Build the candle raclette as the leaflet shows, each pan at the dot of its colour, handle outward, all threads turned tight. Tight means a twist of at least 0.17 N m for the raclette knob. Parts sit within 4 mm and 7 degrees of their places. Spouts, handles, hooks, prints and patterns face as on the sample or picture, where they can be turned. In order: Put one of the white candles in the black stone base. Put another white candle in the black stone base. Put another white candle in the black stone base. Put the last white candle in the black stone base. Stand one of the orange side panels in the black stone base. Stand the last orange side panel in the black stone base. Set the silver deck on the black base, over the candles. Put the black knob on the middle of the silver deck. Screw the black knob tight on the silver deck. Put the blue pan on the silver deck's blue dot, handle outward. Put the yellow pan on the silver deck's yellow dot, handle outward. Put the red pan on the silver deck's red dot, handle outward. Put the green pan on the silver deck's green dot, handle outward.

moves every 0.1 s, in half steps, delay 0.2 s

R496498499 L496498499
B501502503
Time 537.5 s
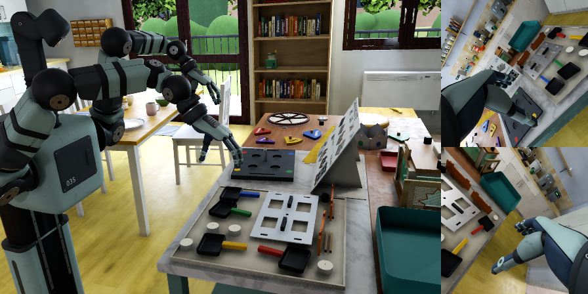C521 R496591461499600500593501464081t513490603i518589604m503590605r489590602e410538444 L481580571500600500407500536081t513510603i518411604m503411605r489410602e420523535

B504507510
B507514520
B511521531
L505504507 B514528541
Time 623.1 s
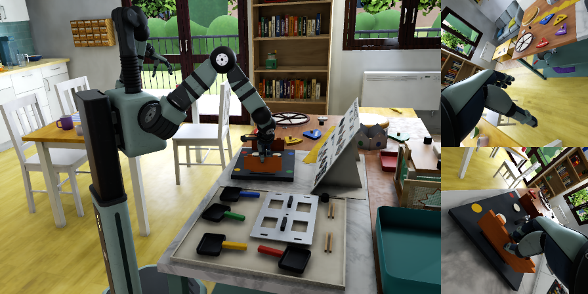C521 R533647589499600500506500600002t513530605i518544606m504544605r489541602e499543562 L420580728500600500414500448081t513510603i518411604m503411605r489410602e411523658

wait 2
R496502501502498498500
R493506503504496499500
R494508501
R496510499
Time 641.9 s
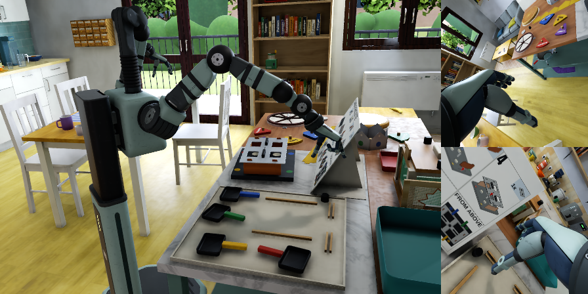C521 R584626535499600500599501484061t513489603i513589604m505537563r492534555e499543551 L420580728500600501414500448081t513510603i518411604m503411605r489410602e411523658

R498586500e534552504
R498560502e525540506
R496536501e516526503
R496514501
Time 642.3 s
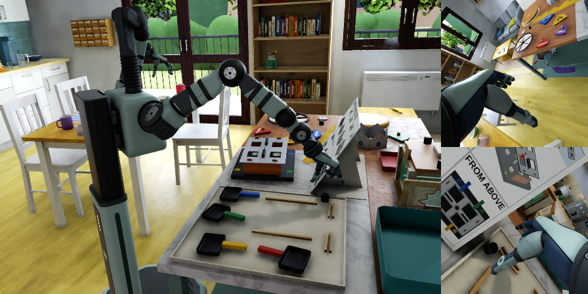C521 R584648535499600500599501484061t513489603i513589604m505537563r492534555e507554551 L420580728500600501414500448081t513510603i518411604m503411605r489410602e411523658

hold
hold
R498498500
hold
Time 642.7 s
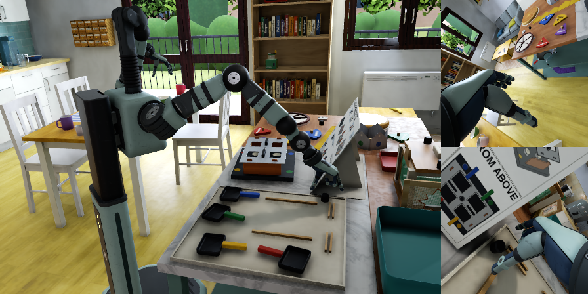C521 R584653535499600500599501484061t513489603i513589604m505537563r492534555e509557552 L420580728500600501414500448081t513510603i518411604m503411605r489410602e411523658

hold
R498498502
hold
hold
R498498502
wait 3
Ri502501500m499501509
Ri505501500m499512529
Ri506500500m499531539
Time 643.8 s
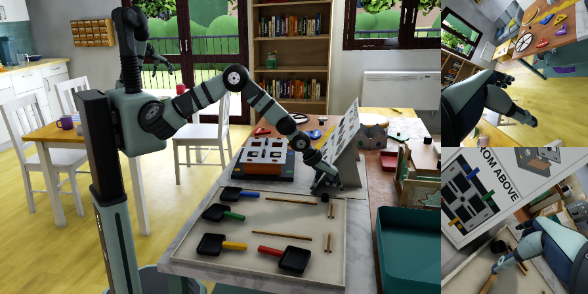C521 R584654536499600500599501484061t513489603i513589604m505537563r492534555e509557552 L420580728500600501414500448081t513510603i518411604m503411605r489410602e411523658

Ri505500500m501548531
Rm501538514
Rm501523502
Rm500511499
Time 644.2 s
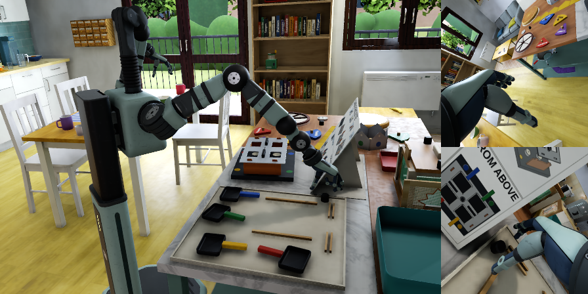C521 R584654536499600500599501484078t513489603i519586605m505573605r492534555e509557552 L420580728500600501414500448081t513510603i518411604m503411605r489410602e411523658

Rm500506500
R496504501t500505501i500498500m500494500
R493514503t500508501i500495500m500489500
R493520503t500511501i500493500m500488500
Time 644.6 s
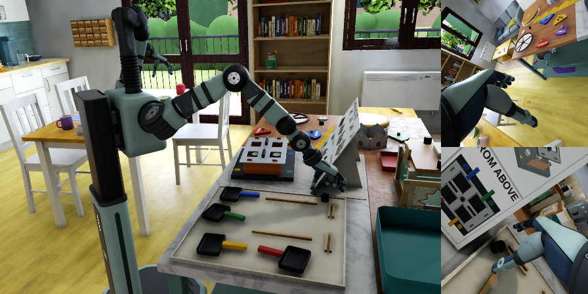C521 R584654536499600500599501484081t513490603i520585605m505589605r492534555e509557552 L420580728500600501414500448081t513510603i518411604m503411605r489410602e411523658

R496522501t500511500i501495498m500490500
R498520500t500511500i501497498m500490500
R498514500t500511500i500496499m500489500
R496508499t500506500i500493500m500495500
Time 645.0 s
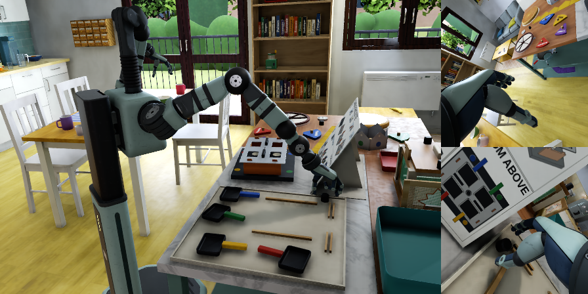C521 R583658536499600500599501484060t513503604i520576606m505574605r492534555e510560552 L420580728500600501414500448081t513510603i518411604m503411605r489410602e411523658

R498502500t500505500i500490500m500495500
Rt500504500i500495500m500497500
Ri500495500m500497500
Ri500498500
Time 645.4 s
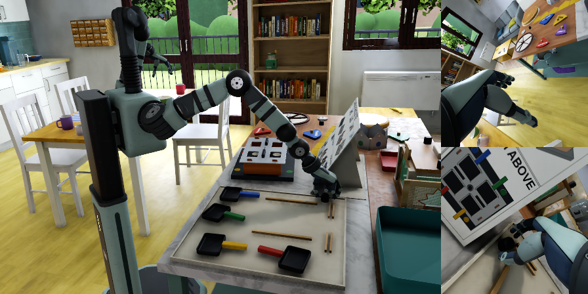C521 R583660536499600500599501484043t513511604i520568605m505566605r492534555e511561552 L420580728500600501414500448081t513510603i518411604m503411605r489410602e411523658

Rt500513498i499492499m500493498r500500499
Rt500502500i500497500m500497500r500500501
Rt500503500i500496500m500496500
Rt500502501i501496500m500497501r500500501
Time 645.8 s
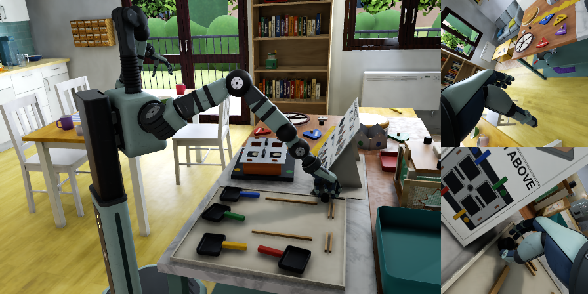C521 R583660536499600500599501484030t513519604i519562605m505561604r492534555e511561552 L420580728500600501414500448081t513510603i518411604m503411605r489410602e411523658

Ri500495500m500496500
Rt500504500i500495500m500496500
Rt499500500i500496500m500495500
Rt500504499i500499500m500499500
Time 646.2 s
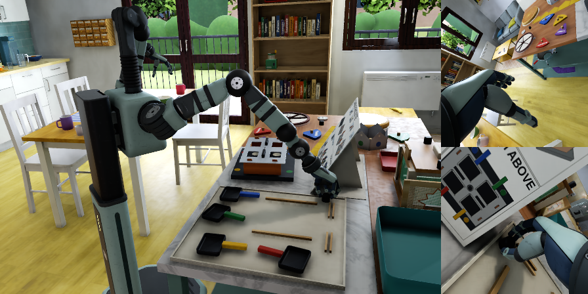C521 R583660536499600500599501484025t513520605i520558605m505557605r492534556e511561552 L420580728500600501414500448081t513510603i518411604m503411605r489410602e411523658

Rt501512497i499497499m500497498r500500498
Rt502519495i499495498m500495497
Ri499493498m500493497r500500497
Ri499491497m500491497
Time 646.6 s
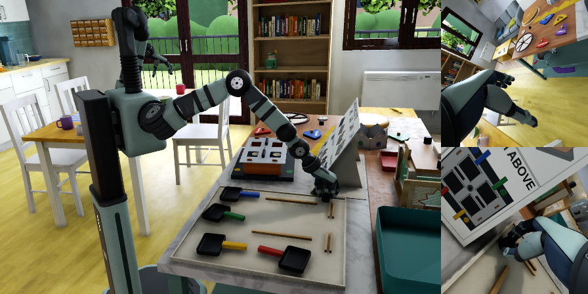C521 R583660536499600500599501484023t513521604i520557605m505557605r492534556e511561552 L420580728500600501414500448081t513510603i518411604m503411605r489410602e411523658

Ri499491498r500500498
Rr500500498
Rt501516495r500500498
hold
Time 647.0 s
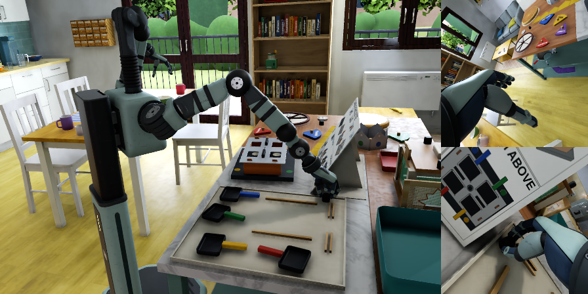C521 R583660536499600500599501484021t513523604i520556605m505556605r492534552e511561552 L420580728500600501414500448081t513510603i518411604m503411605r489410602e411523658

Rr500500498
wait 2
R498480500r500501498
R496458499
R496430501
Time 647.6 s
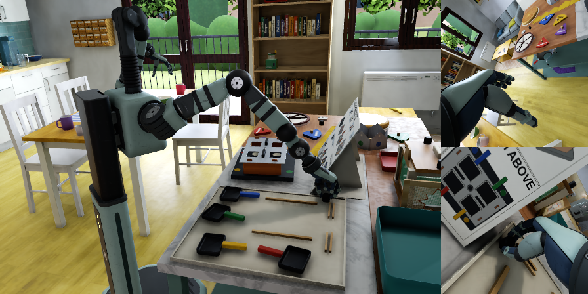C521 R583660536499600500599501484021t513523604i520556605m505556605r492534549e511561552 L420580728500600501414500448081t513510603i518411604m503411605r489410602e411523658

R496408499
R498394500r500501499
R498390500
R498388500
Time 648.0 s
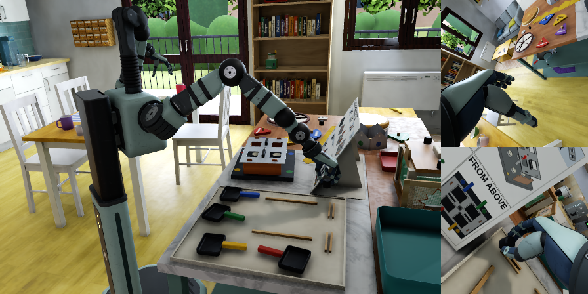C521 R583644536499600500599501484021t513523604i520556605m505556605r492535548e506552552 L420580728500600501414500448081t513510603i518411604m503411605r489410602e411523658

R498388500
R495390503500498500500
R492396510500490500500
R480422536500468500500
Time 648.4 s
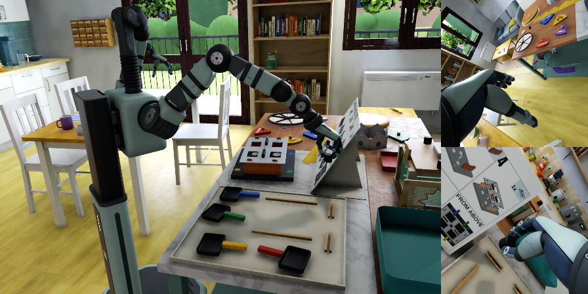C521 R583622536499600500599500484021t513523604i520556605m505556605r492536547e497541552 L420580728500600501414500448081t513510603i518411604m503411605r489410602e411523658

R466456562500446500500
R458490577500432500500
R455510584500424500500
R454520586500424500500
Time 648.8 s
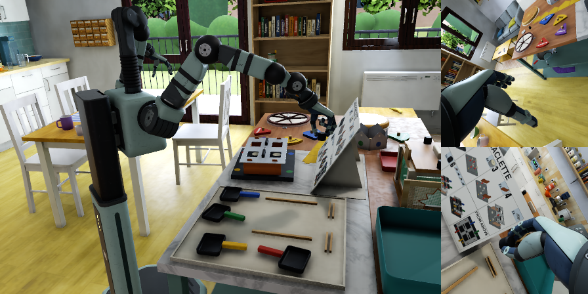C521 R579606543499600500600501507021t513523604i520556605m505556605r492536547e488533551 L420580728500600501414500448081t513510603i518411604m503411605r489410602e411523658

R454524586502424500500
R454528586502424500500
R455528584500424500500
R454528586500424500500
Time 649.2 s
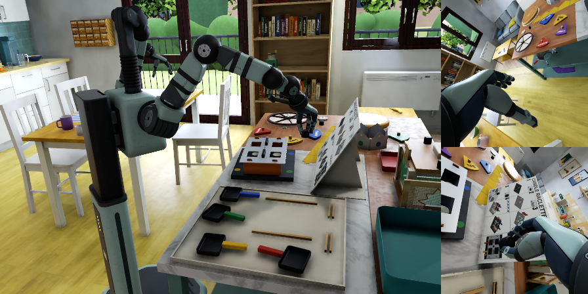C521 R568610564499600500575501566021t513523604i520556605m505556605r492536547e488533549 L420580728500600500414500448081t513510603i518411604m503411605r489410602e411523658

R454530586502424500500
R452532586502424500500
R454534586500424500500
R454536586500424500500
